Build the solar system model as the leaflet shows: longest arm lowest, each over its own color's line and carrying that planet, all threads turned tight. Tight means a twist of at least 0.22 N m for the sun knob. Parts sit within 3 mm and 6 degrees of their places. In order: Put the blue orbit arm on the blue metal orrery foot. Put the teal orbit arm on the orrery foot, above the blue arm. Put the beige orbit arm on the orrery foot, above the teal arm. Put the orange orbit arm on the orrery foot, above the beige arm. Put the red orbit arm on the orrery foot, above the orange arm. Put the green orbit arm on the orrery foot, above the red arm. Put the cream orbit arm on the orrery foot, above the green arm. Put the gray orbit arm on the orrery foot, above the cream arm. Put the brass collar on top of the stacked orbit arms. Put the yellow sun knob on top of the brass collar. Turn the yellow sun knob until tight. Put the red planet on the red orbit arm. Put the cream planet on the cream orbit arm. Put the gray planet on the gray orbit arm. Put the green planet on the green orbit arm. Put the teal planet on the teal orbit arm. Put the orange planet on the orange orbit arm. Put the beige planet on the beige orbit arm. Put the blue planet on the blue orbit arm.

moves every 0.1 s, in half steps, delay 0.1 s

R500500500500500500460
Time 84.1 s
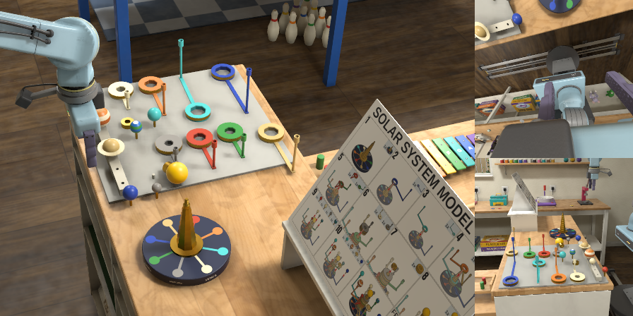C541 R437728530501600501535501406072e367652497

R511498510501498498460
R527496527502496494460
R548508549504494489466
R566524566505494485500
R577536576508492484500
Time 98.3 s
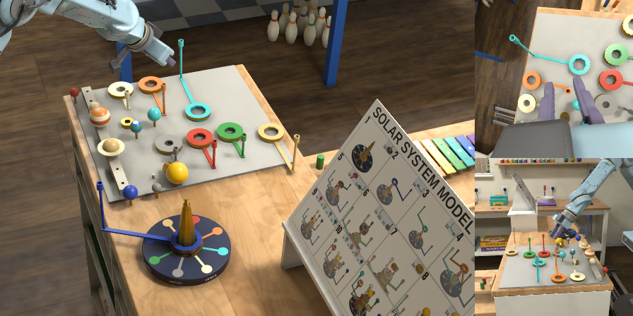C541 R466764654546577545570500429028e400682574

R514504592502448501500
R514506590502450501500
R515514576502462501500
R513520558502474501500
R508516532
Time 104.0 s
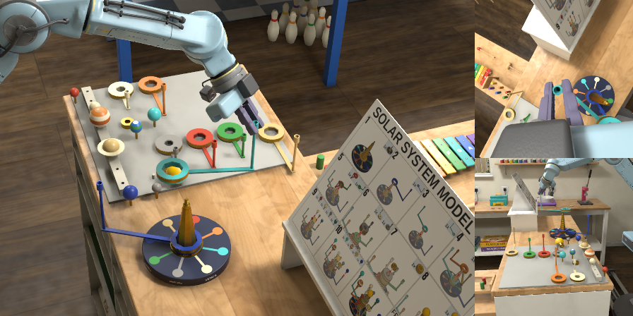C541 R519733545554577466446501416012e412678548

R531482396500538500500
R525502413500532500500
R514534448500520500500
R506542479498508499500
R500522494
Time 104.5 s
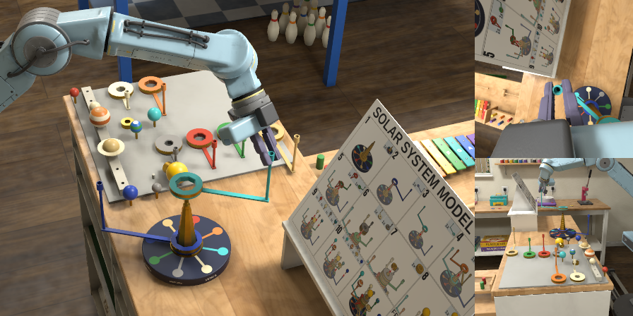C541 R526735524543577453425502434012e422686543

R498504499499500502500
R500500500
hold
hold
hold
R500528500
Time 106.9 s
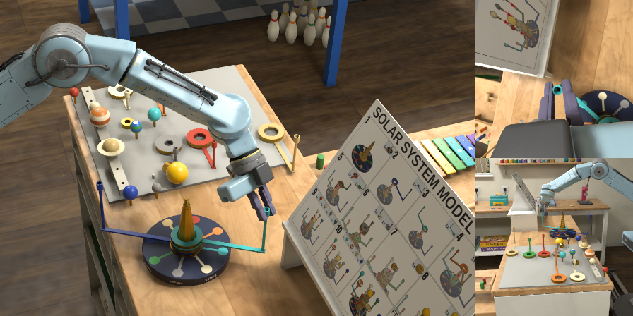C541 R526768524543577453425501434015e429697548

hold
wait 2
R501498503
R504492506
R506476508500498500500
R504454512500494500500
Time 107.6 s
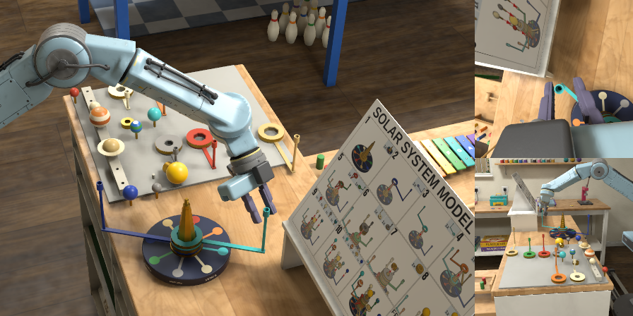C541 R526767524543577453425501434028e429697548

R506454532500482500500
R511482565500462500500
R517508589500448500500
R516512597500444500500
R515514595500444500500
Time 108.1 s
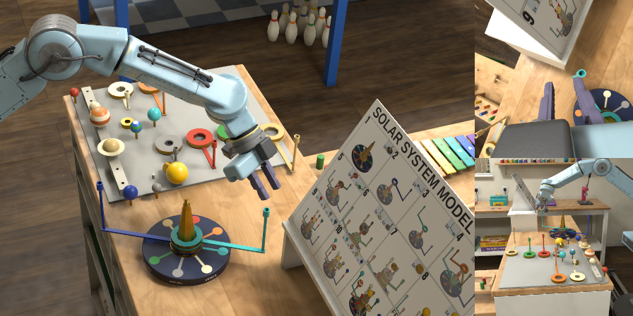C541 R528761535551577462440501420028e426692548

R514516596500444500500
R515514595502444501500
R514512596502444501500e520512469
R512514596500444500500e525522466
R511516600501444498500
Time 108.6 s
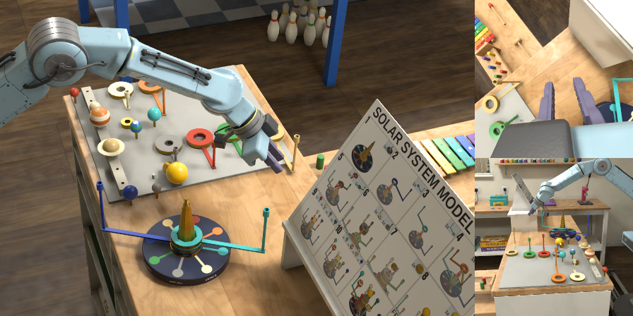C541 R532764563564577496493501400028e428693544

R512514598503444499500
R512514598502444501500
R513518581502452501500
R519526566502464501500
R517524540500478500500
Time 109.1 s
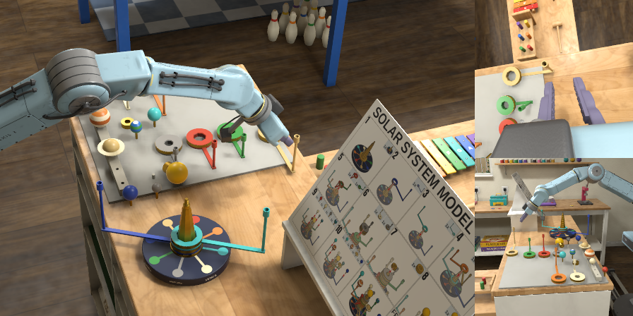C541 R535768589558577527542500409028e437705537

R508514520
R501502504
hold
hold
hold
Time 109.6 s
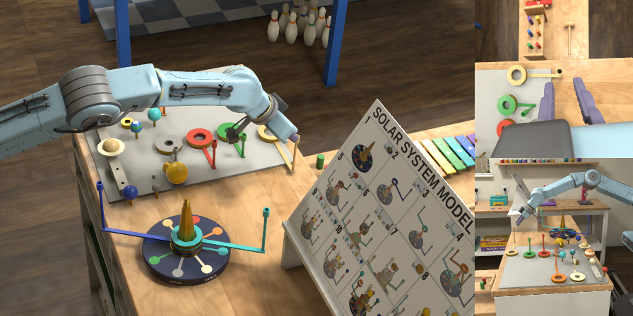C541 R538771594555577533550500414028e441713538

R511512504503500499500
R522526510
R523532513
R521526512
R517520506
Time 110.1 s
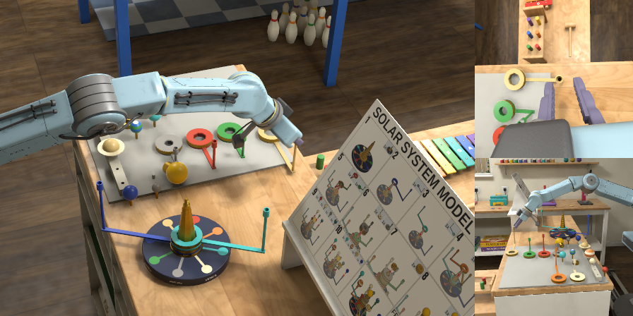C541 R541776596555576533550501414028e443719540

R513518505
hold
hold
R501500498
hold
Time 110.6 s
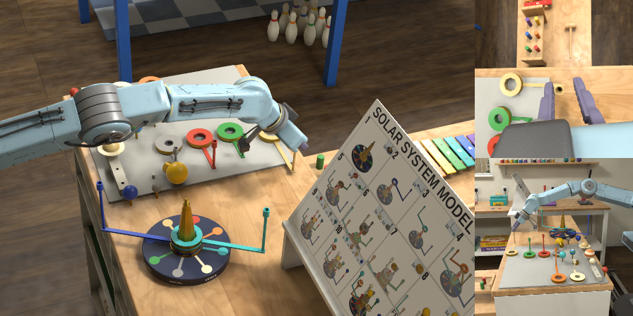C541 R544779597556576533550501414028e444725543

hold
hold
R500500500500500500472
hold
hold
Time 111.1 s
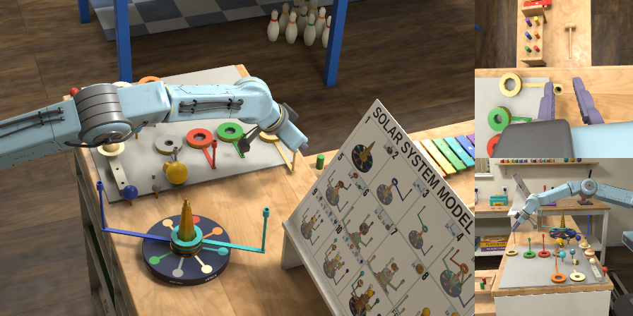C541 R544779597556576533550501414024e445725543

hold
hold
hold
R500496500500502500500
R493480495500510500500
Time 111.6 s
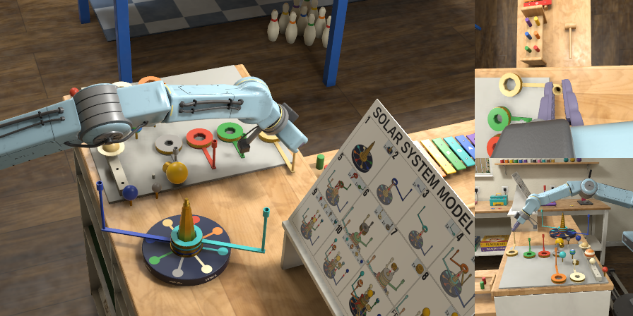C541 R544779597556576533550501414012e444725543

R482462491500520500500
R470460483500534500500
R461472478500544500500
R457474472500550500500
R454472469497552501500
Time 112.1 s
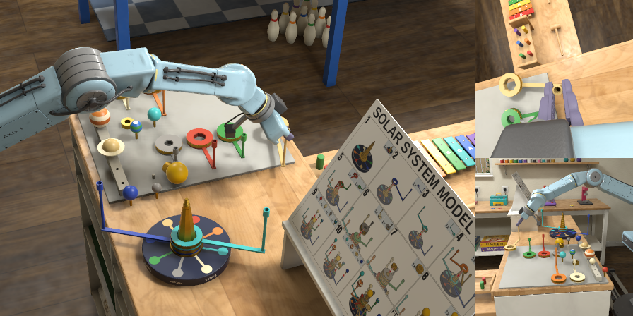C541 R537772593563576517524501403012e437710548

R452472468497556501500
R451472470498556499500e451460555
R451472470500556500500e455468548
R451472470500556500500e459476545
R450474474500554500500
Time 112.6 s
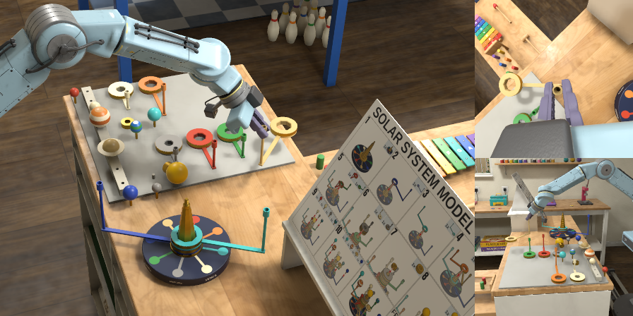C541 R524764584563576484474501404012e423696563

R448474473498556499500
R446474472499556502500
R446474474499556502500
R446472474500556500500
R446474474500556500500
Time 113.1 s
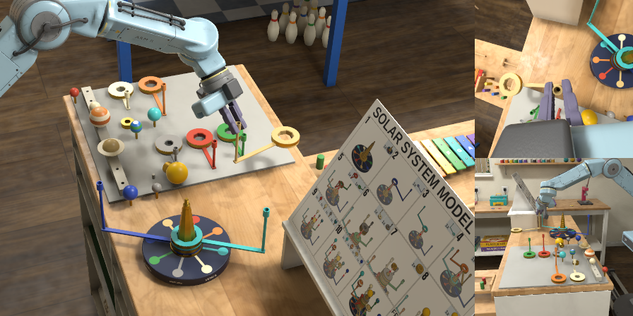C541 R511758577548576457433500426012e415693572

R446474474500554500500
R447476477500554500500
R444476478499556502500
R444476478499556502500
R446474479500554500500
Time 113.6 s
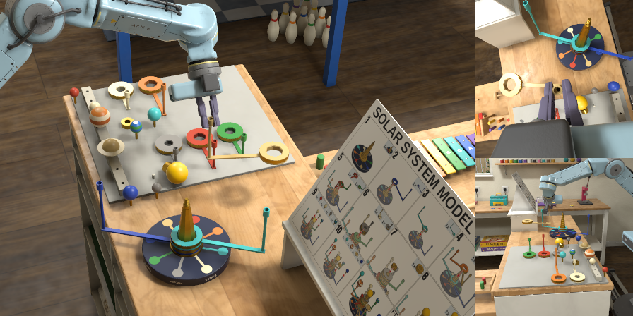C541 R495750569517576438404500473012e411693576

R444474478500556500500
R444474480500556500500
R445476480502554501500
R443474482502556501500
R443474482500556500500
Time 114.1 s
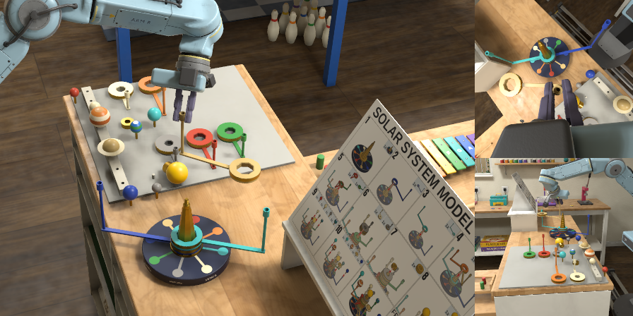C541 R482744564488577437402500519012e410691575

R445476482500554500500
R447476483500554500500e497482478
R454490486502548501500
R465510490502536501500
R479512494499522502500
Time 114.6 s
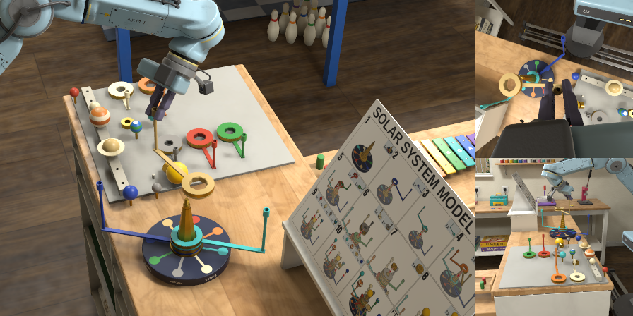C541 R467739558458577452425499566012e409687571

hold
hold
hold
hold
R497528501499500497500
R497556501
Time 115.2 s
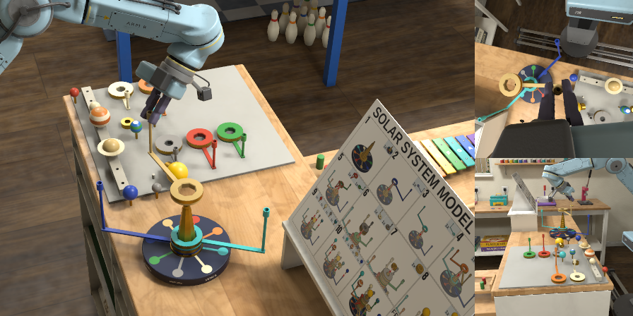C541 R465740558455577455429499570012e409687571

R499574502
R500580500
R500576500
R500568500
R500550500
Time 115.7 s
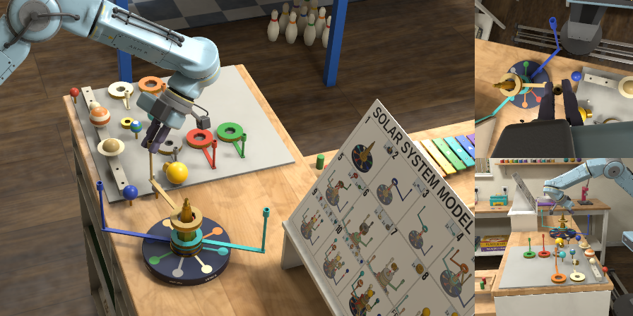C541 R465761558455577455429500570012e412692575

R500532500
R500524500
R500520500
R498512499
R500504500
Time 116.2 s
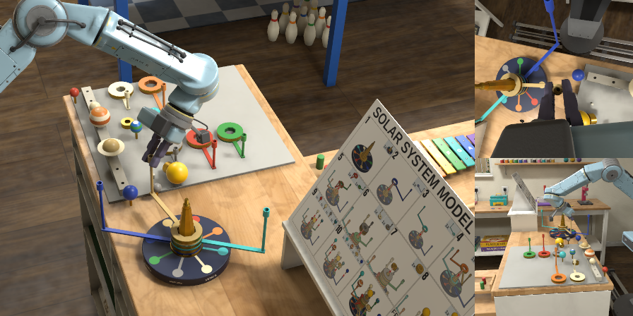C541 R465769558455577455429500570012e414696577

R500500500
R500500500500500500500
hold
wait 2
R500500500500500500516
hold
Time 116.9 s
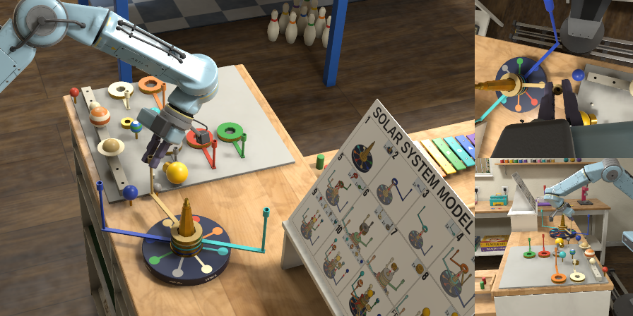C541 R465769558455577455429500570012e413696577

hold
hold
R501496498
R504492495
R505476498
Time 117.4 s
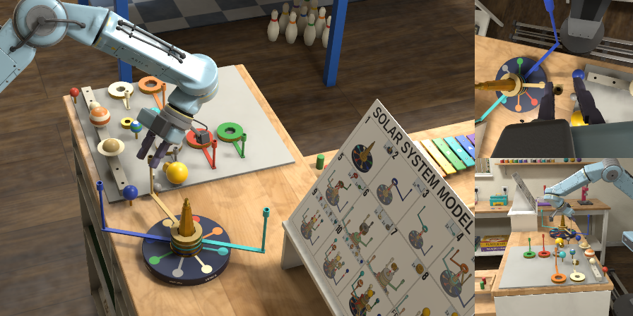C541 R465769558455577455429500570028e413696577

R502454505501500498500
R499456533506500494500
R500482572513502488500
R503506599516504485500
R502514603517504483500
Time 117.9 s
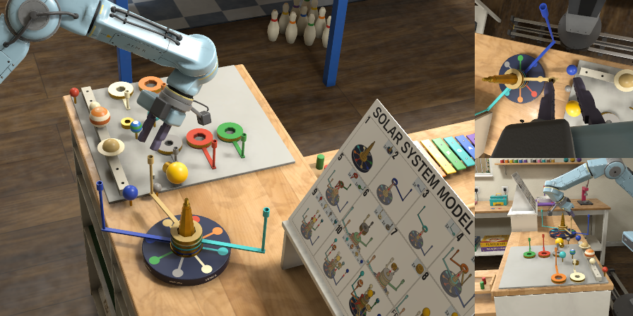C541 R465761565459581459429500571028e410693577

R503514605517502483500
R503514605517502483500
R503514605517504481500
R501512604517504481500
R502512607519502481500
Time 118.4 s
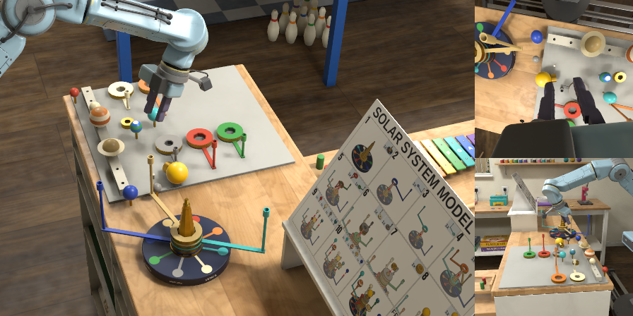C541 R466764594472592473432500573028e405695585

R505514606519502481500
R503512605517502481500
R502512607517504481500
R503512605517504481500
R505512604517502481500
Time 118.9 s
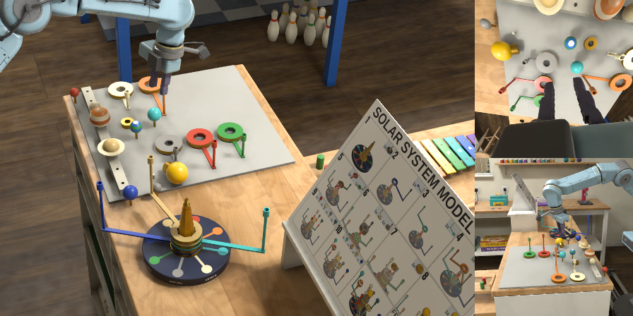C541 R466767623487599490434499575028e401700593

R504518591514502484500
R503528563510502489500
R503528533507500492500
R502516513
hold
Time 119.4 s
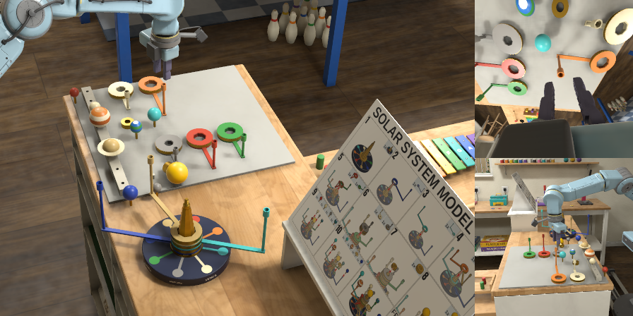C541 R466773643499600501435499576028e399708599

hold
hold
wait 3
R501500498
hold
hold
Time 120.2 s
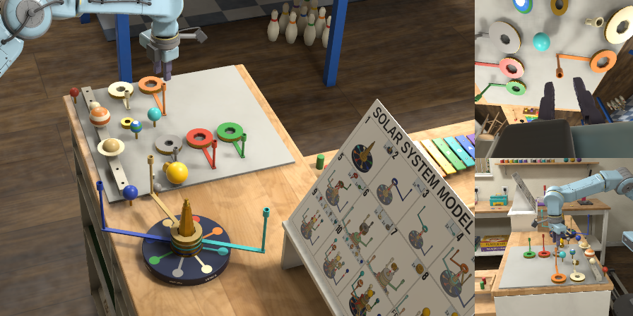C541 R466773643500600501435499576028e399708599

hold
R500518500
R500534500
R499540502
R499534502
R497530501
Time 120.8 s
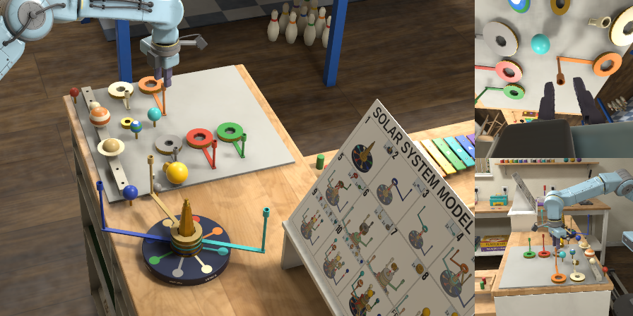C541 R467779643500600501435499576028e399710600

R497524501
hold
R499502502
hold
hold
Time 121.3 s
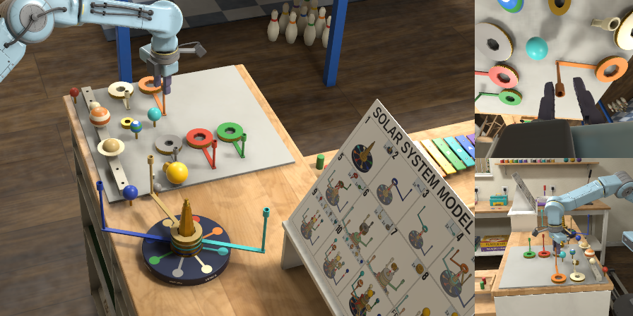C541 R466783643500600501435499576028e399712601

hold
R499500502
hold
R499500502
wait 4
R500500500500500500472
hold
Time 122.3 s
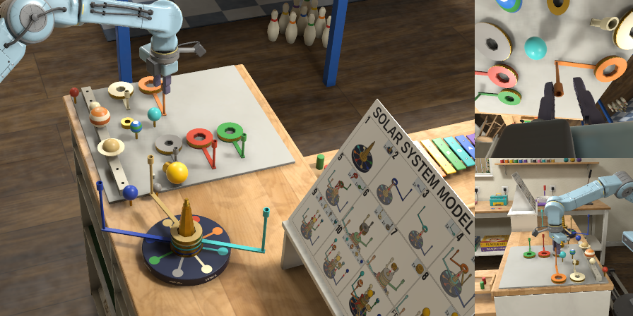C541 R466783644500600501435499576028e399712602

hold
hold
hold
hold
R501484498
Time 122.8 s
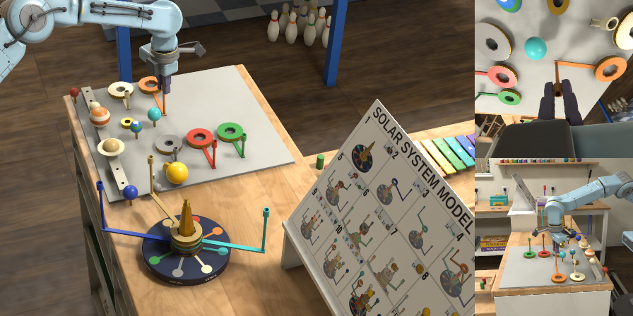C541 R466783644500600501435499576012e399712602

R504458495500498500500
R509434482500490500500
R519424460500478500500
R529432438502466501500
R536444422500458500500
